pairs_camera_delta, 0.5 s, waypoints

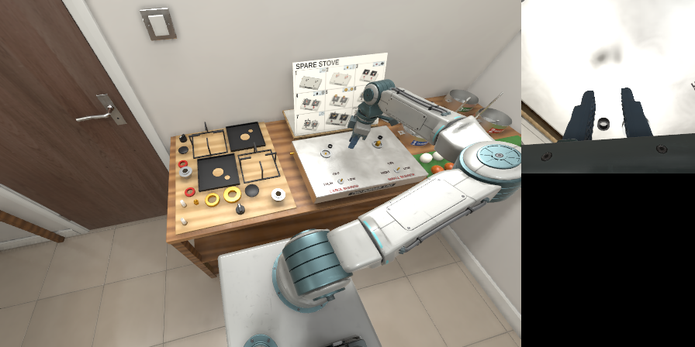R 369 -125 819, 0 57 82, -35 77 -54, 26. Base. Head -14 54. Camera 729, 0 -58 -81

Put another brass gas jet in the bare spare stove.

position x=-124 y=+36 z=-20 rotation rx=+0.0 ry=-21.4 rz=-30.1
